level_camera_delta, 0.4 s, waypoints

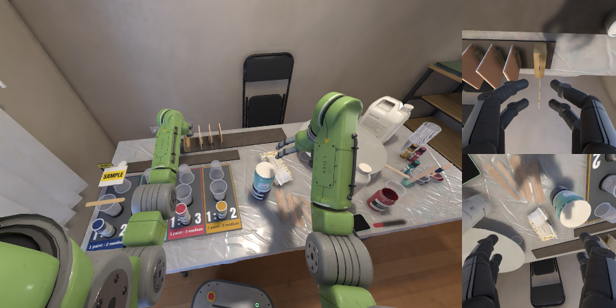R 242 472 412, 3 94 34, -99 -2 14, 126, tips 18 -74 147, 18 74 147, -18 74 147, -18 -74 147. L -248 607 676, -10 78 61, -99 0 -16, 34, tips 18 25 147, 18 -25 146, -18 -25 146, -18 25 147. Base. Camera 776, 0 75 66, 100 0 0

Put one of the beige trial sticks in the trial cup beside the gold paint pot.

R500500500 L497520515500500500486t500492500i500507500m500507500r500493500 B500500500
